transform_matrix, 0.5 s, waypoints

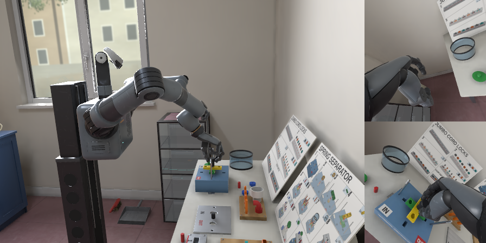R 518 -40 121, 0 0 -100, 100 7 0, 20, tips 16 28 123, 25 65 125, 6 65 125, -13 40 63. L 461 332 214, 1 1 -100, -96 -28 -1, 23, tips 18 -19 108, 26 -73 109, 6 -44 75, -13 -40 66. Base. Camera 479 -1294 573, -7 97 -22, 100 6 -5
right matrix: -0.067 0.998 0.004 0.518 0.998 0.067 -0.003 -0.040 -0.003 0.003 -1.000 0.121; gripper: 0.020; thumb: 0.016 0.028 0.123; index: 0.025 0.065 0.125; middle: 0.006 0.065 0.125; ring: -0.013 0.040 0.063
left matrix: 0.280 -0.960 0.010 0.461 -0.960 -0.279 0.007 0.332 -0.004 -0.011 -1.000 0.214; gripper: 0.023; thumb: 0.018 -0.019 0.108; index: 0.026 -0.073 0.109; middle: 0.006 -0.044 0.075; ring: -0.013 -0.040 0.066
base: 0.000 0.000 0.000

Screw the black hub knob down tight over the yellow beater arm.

right matrix: 0.829 0.559 -0.001 0.521 0.559 -0.829 -0.019 -0.040 -0.011 0.015 -1.000 0.120; gripper: 0.005; thumb: 0.018 0.044 0.119; index: 0.024 0.056 0.122; middle: 0.006 0.058 0.121; ring: -0.013 0.041 0.059
left matrix: 0.279 -0.960 0.009 0.461 -0.960 -0.279 0.006 0.332 -0.003 -0.011 -1.000 0.214; thumb: 0.017 -0.019 0.108; index: 0.027 -0.074 0.109; middle: 0.006 -0.044 0.074
